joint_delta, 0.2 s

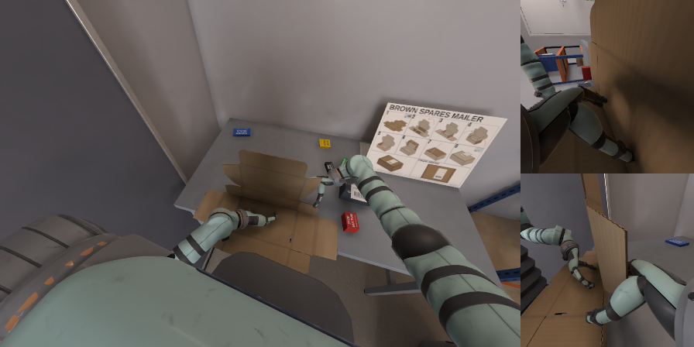R joints 52 11 -37 38 134 -109 -5, 414 -10 93, -77 18 -62, 23 97 -1, 60, tips 12 2 105, 18 74 105, 4 76 105. L joints -17 18 -22 113 49 -43 -81, 338 130 12, 71 5 -70, -11 99 -4, 81, tips 13 12 102, 18 -88 105, 3 -90 105. Torso joints 354. Base. Head 22 52. Camera 78 27 656, 55 23 -80, 37 -93 -1

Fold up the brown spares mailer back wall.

R520476474500468460445498t501502500i500500501m500500500 L501500498493501503498493t507493502i504498499 B500500500
